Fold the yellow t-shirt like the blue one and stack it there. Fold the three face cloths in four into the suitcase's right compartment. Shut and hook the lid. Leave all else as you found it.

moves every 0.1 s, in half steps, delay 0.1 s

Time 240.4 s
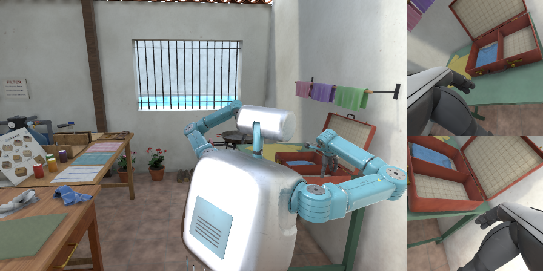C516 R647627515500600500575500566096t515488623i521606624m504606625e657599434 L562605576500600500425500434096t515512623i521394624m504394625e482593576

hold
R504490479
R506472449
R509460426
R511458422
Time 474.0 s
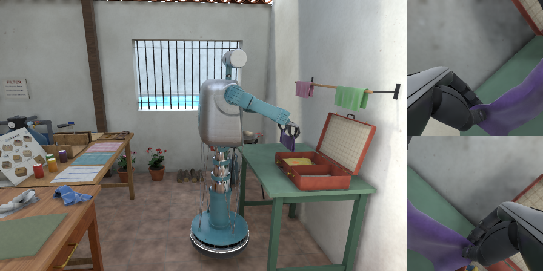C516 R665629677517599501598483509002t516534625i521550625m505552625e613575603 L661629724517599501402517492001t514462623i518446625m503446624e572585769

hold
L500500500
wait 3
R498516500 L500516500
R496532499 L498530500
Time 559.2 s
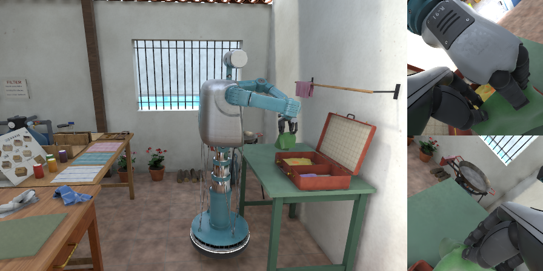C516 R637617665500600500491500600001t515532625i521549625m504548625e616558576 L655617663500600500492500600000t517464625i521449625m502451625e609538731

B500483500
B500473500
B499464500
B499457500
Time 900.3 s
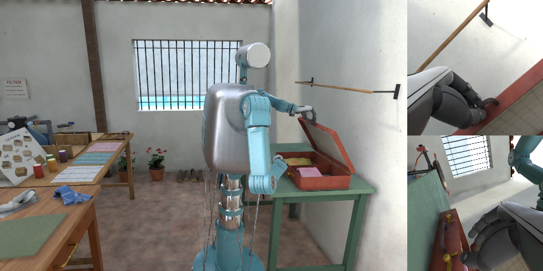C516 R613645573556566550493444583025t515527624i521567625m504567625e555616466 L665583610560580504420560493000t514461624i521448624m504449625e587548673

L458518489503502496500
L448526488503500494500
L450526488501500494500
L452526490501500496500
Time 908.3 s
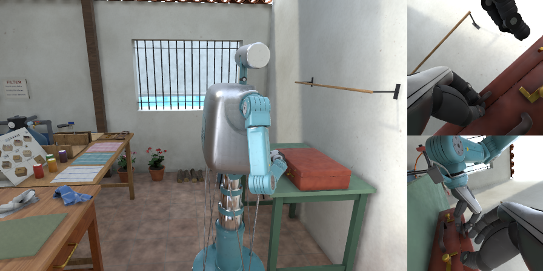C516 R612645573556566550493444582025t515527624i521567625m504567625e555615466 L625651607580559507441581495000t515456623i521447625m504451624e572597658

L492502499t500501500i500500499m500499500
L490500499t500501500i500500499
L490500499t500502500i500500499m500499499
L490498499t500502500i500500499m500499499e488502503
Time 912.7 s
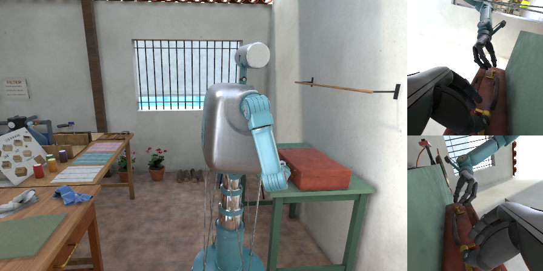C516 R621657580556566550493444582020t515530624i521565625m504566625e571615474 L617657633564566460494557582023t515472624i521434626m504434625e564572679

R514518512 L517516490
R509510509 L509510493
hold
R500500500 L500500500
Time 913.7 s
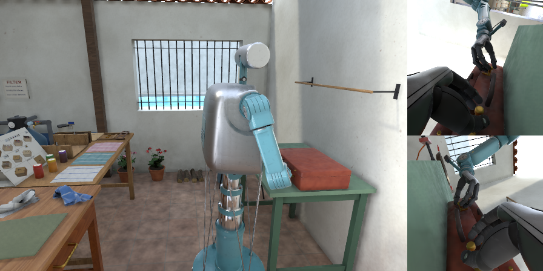C516 R624660583557566549494444582019t515529624i521565625m504563625e575615477 L620660631564566460494556582019t515471624i521437626m504436626e567575676

Rt500503500i500496500m500496500 Lt500496500i500506500m500506500
Ri500496500m500496500 Lt500496500i500506500m500506500
Rt500503500i500496500m500496500 Lt500501500i500503500m500506500
Rt500503500i500496500m500495500 Li500501499m500506500
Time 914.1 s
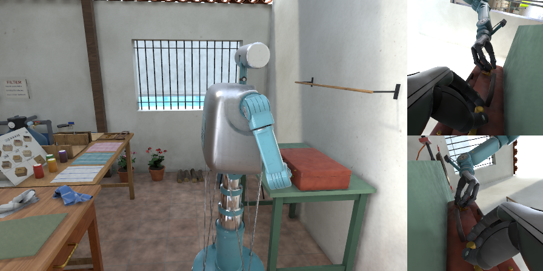C516 R624660583557566549494444582012t515533624i521560625m504559625e575615477 L620660631564566460494556582010t515468625i521442626m504443626e567575676

Rt500499500i500499500m501500500 Lt500497499i500504499m500501499
Rt500503499i500499499m500499499 Lt501492498i500506498m501501498
Rt500507498i500496498m500498498 Lt501488497i499508498m501503498
Rt501509497i500494498m500497498 Lt501488497i499509497m500504498
Lt500492498i499507498m500503499
Rm500497499
hold
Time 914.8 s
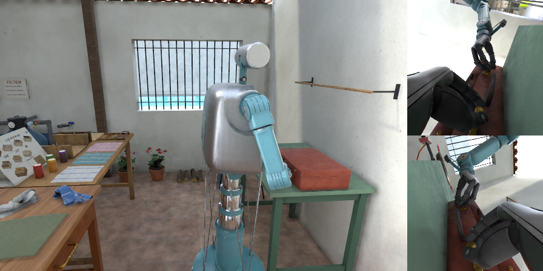C516 R624660583557566549493444582008t515534624i521558625m504557625e575615477 L620660631564566460494556582008t515467624i521443626m504444626e567575676

hold
Rt500505499i499498499
hold
hold
Rm500498499
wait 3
R500498500 L502498502
R500492500 L502494502
R502488498500498500500 L502492504502498500500
R502488498 L502488504t501491498i500508497
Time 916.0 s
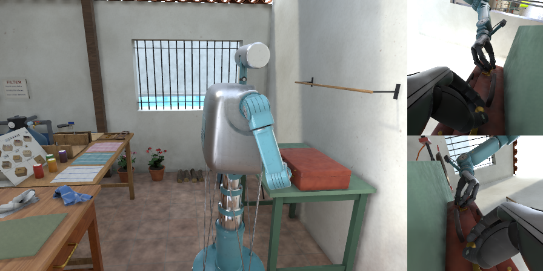C516 R624659583557566550493444582009t515534624i521558625m504557625e574615477 L620660631563566460494556582008t515467624i521443626m504445625e567575677

R502488498 L503488506t501489497i499510497
R501488496 L501488508500500500500
R501488496 L501488508
R501490496 L501488508t499489497i499510496
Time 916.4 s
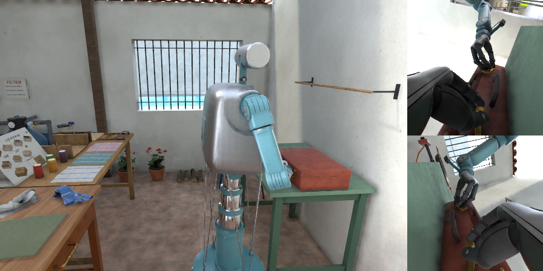C516 R624657582556566550493444582009t516534624i521559625m504557624e574615476 L620657631563566460493556583008t516467624i521443627m504445625e566573678

R501490496 L501488510
R501490494t499506498i500495499 L501488510
R501490494t499507498 L501490510
R501490492t499505499i500495499 L501490512
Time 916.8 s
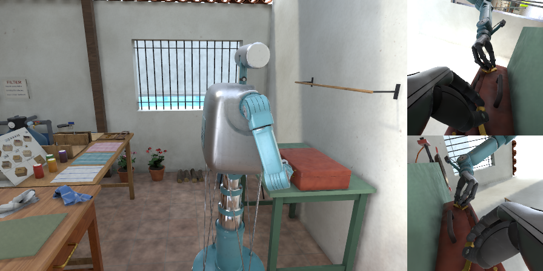C516 R624655581556566550493444582008t516535624i521559625m504556624e573615474 L620655632563566460493556583007t516466625i521442626m504446625e565571679

R503492492 L501490512
R503494492t500506498i499494498m501499500 L501492512
R501496494t500506498i499493498 L503496510
Rt501507498i499492497m500499500 L503498508
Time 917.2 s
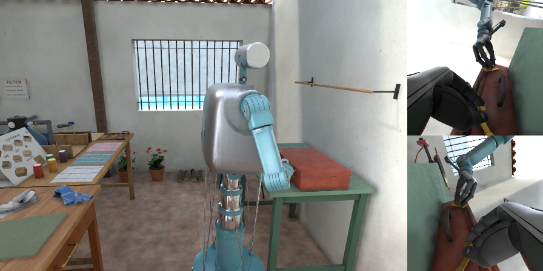C516 R624653579556566550493444582006t515536623i521559625m504555624e572615473 L620653634564566460493556582006t515465624i521441627m504446625e564569680

hold
Ri499491497m500498499
hold
R504500498 L505500507
R505500493m500499500 L505500511
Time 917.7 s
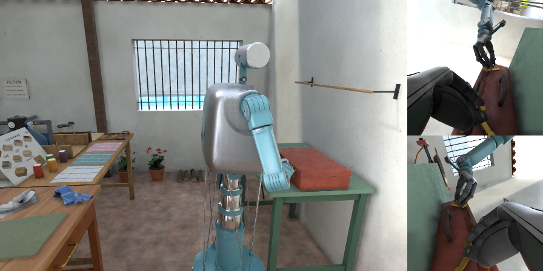C516 R624653579556566550493444582005t515537623i521559625m504554624e572615472 L620653634563566460493556582005t515464624i521441627m504447625e564569680

R507500491500502502500 L506500515
R507500489i500492497 L506498517t500494498
R506500487t500504499i500493498m500500501 L506498517m500501499
R506500487t499500500i500494498m500501501 L506500517
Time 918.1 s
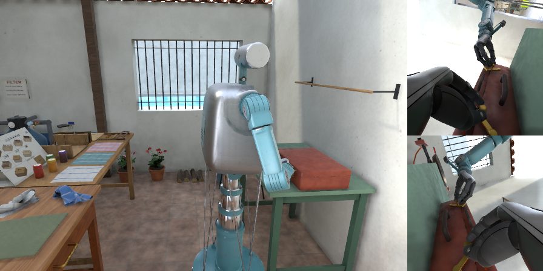C516 R624652578556566550494443582003t516538623i521559626m504554624e571614471 L620652636563566459494557582004t515462623i521439627m504447625e564568680

R506502487t500499500i499493498 L506502519t500498499
R506504487 L504504520t500501500i499512496m500499500
R502502504500500500500t500501500i499494498 L502504498500500500500
hold
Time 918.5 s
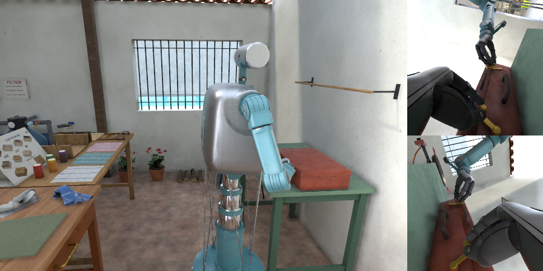C516 R624651576556566550493443582004t515538623i521560626m504554625e571614469 L620651638564565459494557582003t515462623i521439627m504448624e563568681

Lt501499500i499512496
Rt501503500i500495499
hold
Rt501502499 L504504503
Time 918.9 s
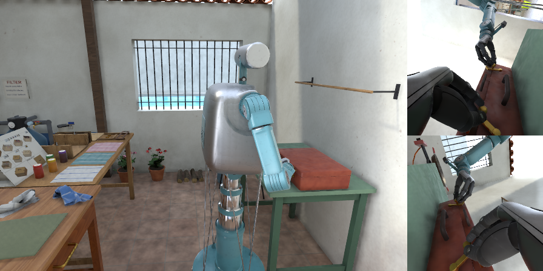C516 R624651577556566551493443582003t515538623i521559625m504554625e571614470 L619651636564565459494557582005t514464624i521441626m504447624e563568681

Rt500502499
R502500500 L502502500500500500500
hold
R502502502t500503499i499494498m500499499 L502502502
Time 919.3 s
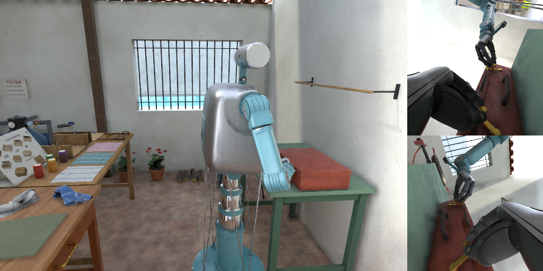C516 R624651577556566550493443582003t515539623i522559626m504554625e571614470 L620651636564565459494557582005t514464624i521442626m504447624e563568681

hold
Rm500499500
Lt503497499
R502500500 L502500500
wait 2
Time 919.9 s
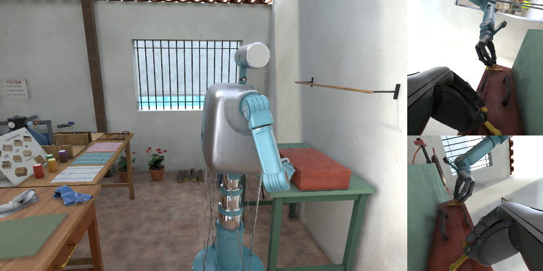C516 R624650577556566550493443582001t515539623i521557625m504553624e570614470 L619651636564565459494557582005t515465624i521444626m504447624e563568681

hold
hold
R500500500 L500500500
hold
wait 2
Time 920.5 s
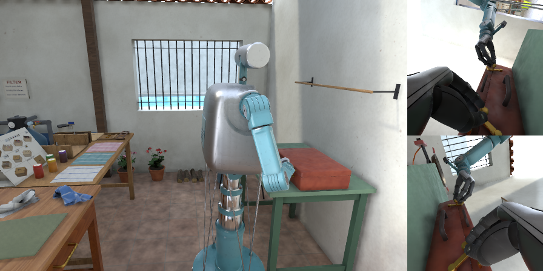C516 R624650576556566550493443582000t515540622i521555625m504553624e570614470 L619650636564565459494557582005t515466624i521445625m504447624e563567681

Rt500501500 Lt501497500i500504499
R502502502t500497501i500501500m500504500 Lt500499500i500501500
Rt500492502i500506501m500508501 Lt500501500i500499500m500499500
Rt500490502i500508501m500509501 L502502500t500502500i500499500m500498500
Ri500507501 Lt500503500i500498500m500497500
Rm500503500 Lt500503500i500498500m500497500
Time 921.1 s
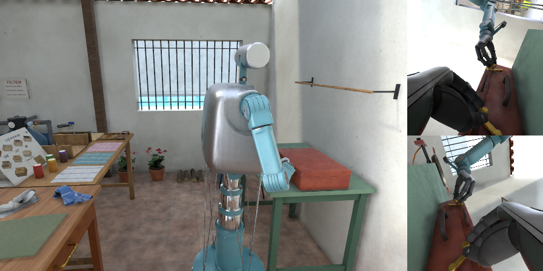C516 R624650577556566550494443582011t515534624i521560625m504560625e570614470 L619651636564565459494557582007t514467624i521443626m504446624e563567681

Ri500501500 Li500496499m500496500
Lt501500500
hold
Li500497500m500496501
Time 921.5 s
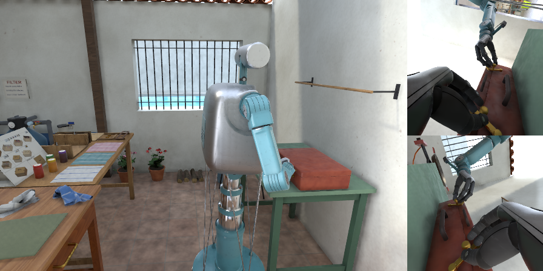C516 R624650577556566550494443582018t515530625i521563626m504563625e570614470 L620651636564565459494557582014t514469624i521439625m504442624e563567681

Lt500501500
Lt500501500m500497501
hold
hold
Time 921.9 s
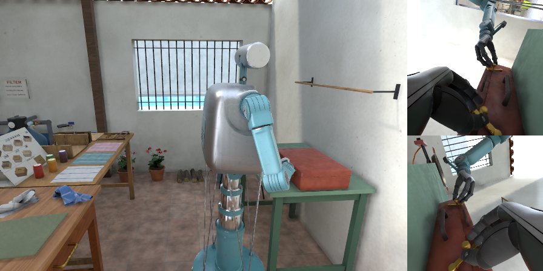C516 R624650577556566550494443582018t515530625i521563626m504563625e570614470 L620651636564565459494557582017t515470624i521436625m504438625e563567681

R502506502 L502506502
R504512503 L504512503502498502500m500499500
R505512505498500500500 L504512501
R503508506 L504510500
R500508504 L504508498i500501500
